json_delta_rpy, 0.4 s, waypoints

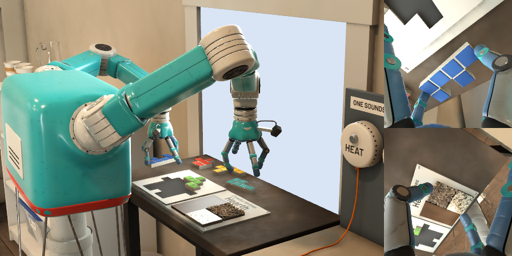R 410 -253 163, 0 0 -100, -97 24 0, 61, tips 0 -37 123, 96 0 108, 0 37 123, -96 0 108. L 380 227 55, 0 1 -100, -97 -23 0, 96, tips 0 56 123, 94 0 111, 0 -54 123, -97 0 107. Base. Camera -405 -1605 699, 43 87 -26, 89 -45 -2

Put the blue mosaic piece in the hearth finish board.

{"right": {"position": {"x": 0.1, "y": -0.2, "z": -0.2}, "thumb": {"thumb_x": 0.0, "thumb_y": 0.0, "thumb_z": -0.1}, "index": {"index_x": -0.1, "index_y": 0.0, "index_z": 0.1}, "middle": {"middle_x": 0.0, "middle_y": -0.2, "middle_z": -0.1}, "ring": {"ring_x": 0.1, "ring_y": 0.0, "ring_z": 0.1}}, "left": {"position": {"x": -3.9, "y": -71.8, "z": 15.4}, "rotation": {"roll": -0.3, "pitch": -0.2, "yaw": 29.4}, "grip": 0.64, "thumb": {"thumb_x": 0.0, "thumb_y": -29.8, "thumb_z": -3.8}, "index": {"index_x": 0.2, "index_y": 0.0, "index_z": -0.1}, "middle": {"middle_x": 0.0, "middle_y": 43.9, "middle_z": -11.0}, "ring": {"ring_x": -1.0, "ring_y": 0.0, "ring_z": -1.0}}}
